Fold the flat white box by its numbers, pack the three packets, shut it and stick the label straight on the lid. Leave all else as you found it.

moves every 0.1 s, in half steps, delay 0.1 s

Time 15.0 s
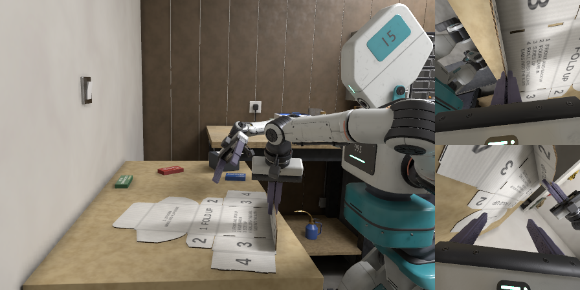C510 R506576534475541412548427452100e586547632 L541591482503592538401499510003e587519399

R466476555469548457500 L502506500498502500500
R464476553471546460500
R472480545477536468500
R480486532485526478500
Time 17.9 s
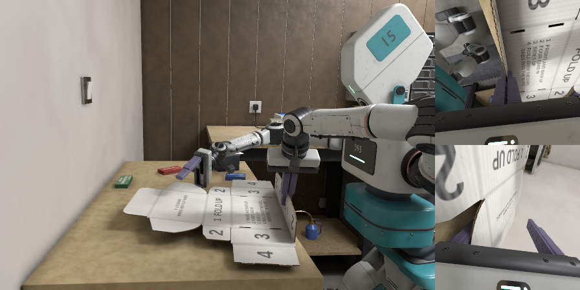C510 R472586505457531415499406466100e561553605 L550587482501591541400499504003e594517394

L502528499494502500540
L500506498498502500540
L498500500500500498540
L500500502500500500540
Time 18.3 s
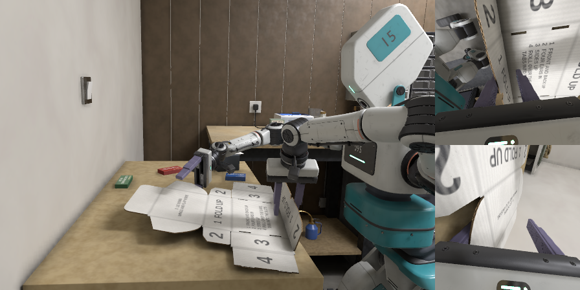C510 R472586504457531415499406466100e561553605 L550592482502593538400500504043e592517396

L500500502500500500540
L500498500500500500540
L500498500500500500540
L500500500500500500540
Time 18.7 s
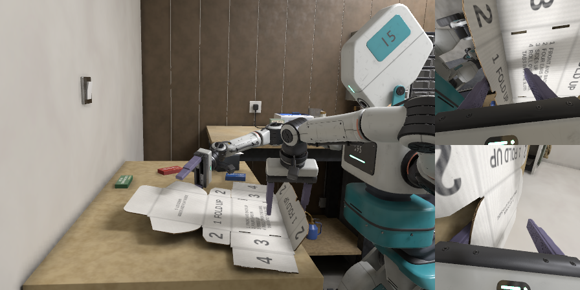C510 R472586504457531415499406466100e561553605 L550592482502593537400500504083e592517396

L500500500500500500540
L500500500500500500540
L500500498500500500527
hold
